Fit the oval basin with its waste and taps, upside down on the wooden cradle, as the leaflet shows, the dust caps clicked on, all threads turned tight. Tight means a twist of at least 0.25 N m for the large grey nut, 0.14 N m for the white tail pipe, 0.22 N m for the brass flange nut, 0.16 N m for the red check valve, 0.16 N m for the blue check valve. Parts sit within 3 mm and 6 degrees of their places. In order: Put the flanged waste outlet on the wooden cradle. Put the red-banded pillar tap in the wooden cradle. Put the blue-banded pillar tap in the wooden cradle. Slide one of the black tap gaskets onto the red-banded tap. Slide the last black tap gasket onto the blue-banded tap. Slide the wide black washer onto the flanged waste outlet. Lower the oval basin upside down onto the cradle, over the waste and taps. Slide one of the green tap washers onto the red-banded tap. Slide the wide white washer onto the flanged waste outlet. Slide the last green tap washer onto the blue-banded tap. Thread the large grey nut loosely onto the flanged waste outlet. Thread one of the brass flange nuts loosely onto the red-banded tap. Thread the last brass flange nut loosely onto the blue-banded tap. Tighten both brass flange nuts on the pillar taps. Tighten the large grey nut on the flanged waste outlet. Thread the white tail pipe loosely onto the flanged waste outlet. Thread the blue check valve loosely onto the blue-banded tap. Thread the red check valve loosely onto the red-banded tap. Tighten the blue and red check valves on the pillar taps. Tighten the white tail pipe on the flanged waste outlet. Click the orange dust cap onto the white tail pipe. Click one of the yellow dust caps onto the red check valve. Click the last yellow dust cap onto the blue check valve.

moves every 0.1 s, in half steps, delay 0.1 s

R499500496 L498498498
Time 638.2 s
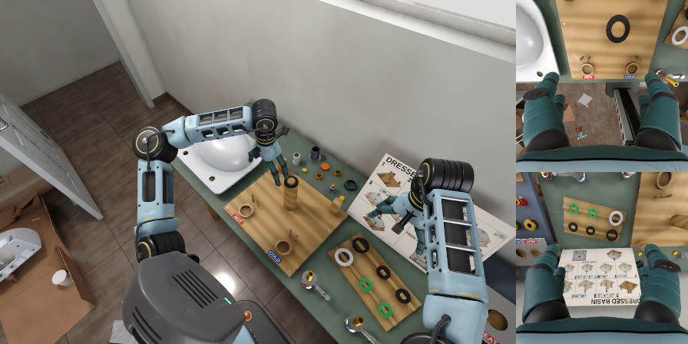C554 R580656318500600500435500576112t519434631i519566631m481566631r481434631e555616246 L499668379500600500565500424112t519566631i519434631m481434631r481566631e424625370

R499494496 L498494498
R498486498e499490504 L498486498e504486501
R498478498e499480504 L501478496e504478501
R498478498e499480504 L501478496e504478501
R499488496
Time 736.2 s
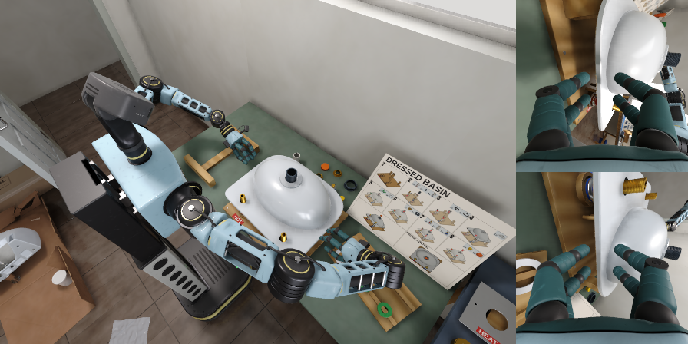C554 R548715333447559561460419543032t519476631i519525631m481525632r481475632e506654289 L478715431558549435531413462033t519525631i519475631m481475631r481525631e377659487

R518472476445498449500 L425466580527500522500
R525468471432498439500r500501500 L410458598532500529500
R529466468425498432500 L402454609535500534500
R529468470429500435500 L398452614539500536500e420442484
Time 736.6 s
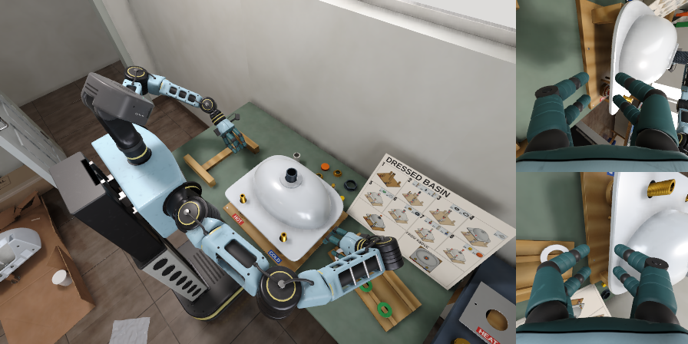C554 R552712328469589534440455565032t519476631i519524631m481525632r481475632e498653280 L464709446550567445543426449034t519525631i519475631m481475631r481525631e365647486

R526472474438500442500 L397452616541500537500e426456481
R519478481452500456500 L395452616541500539500e434468480
R514484488466500469500 L395452616539500538500e444478479
R507490493480500483500 L395454616539498538500
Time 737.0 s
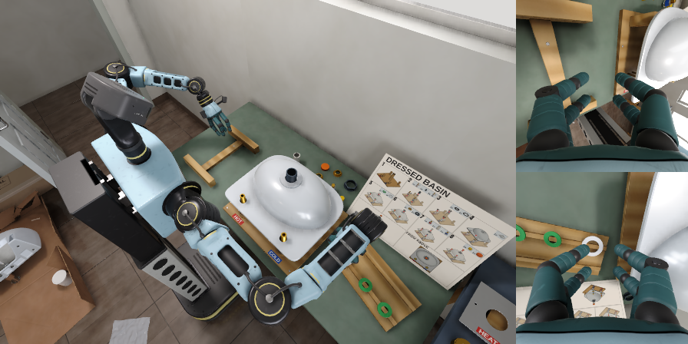C554 R557708323497600504432495573032t519476631i519524631m481525632r481476632e496654277 L447702466535586463556449435035t519525631i519475631m481475631r481525631e352642483

L397452616539498538500
R498498498496500497500 L398452614541498539500
L398454612539500538500
L408458601535500536500
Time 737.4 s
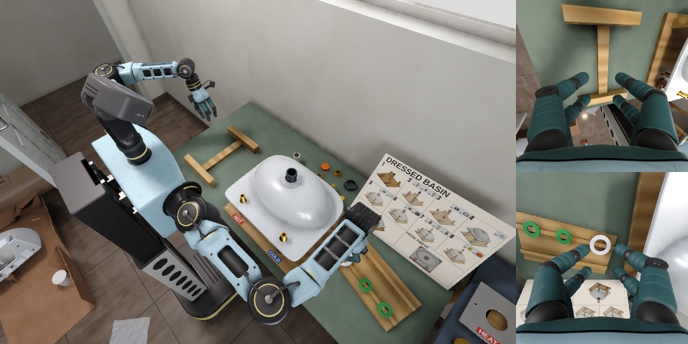C554 R557708323500600500432500574032t519476631i519524631m481525632r481476631e495654277 L430694485517597483564476427035t519525631i519475631m481475631r481525631e345642480

L420464587530500531500
L437472567524500526500
L454480548517500519500
L471488528512500512500
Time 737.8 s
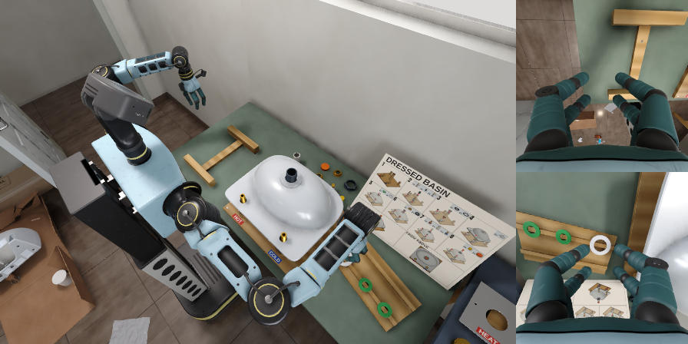C554 R557708323500600500432500574032t519476631i519524631m481525632r481476631e495654277 L418689498503600497566496425035t519525631i519475631m481475631r481525631e343642479

hold
hold
hold
hold
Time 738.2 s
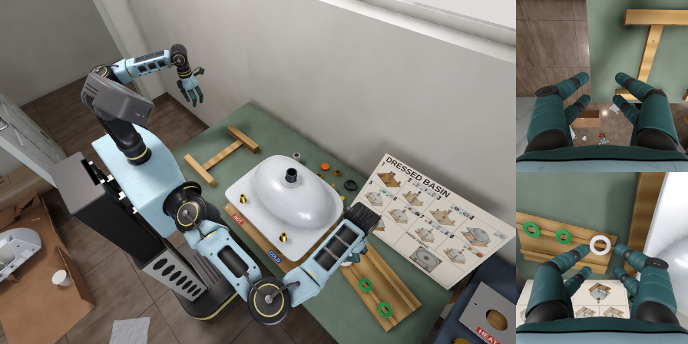C554 R557708323500600500432500574032t519476631i519524631m481525632r481476631e495654277 L417689500500600500566500425035t519525631i519475631m481475631r481525631e343642479

hold
hold
R498500498
L498500498
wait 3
B500499500
B497492500
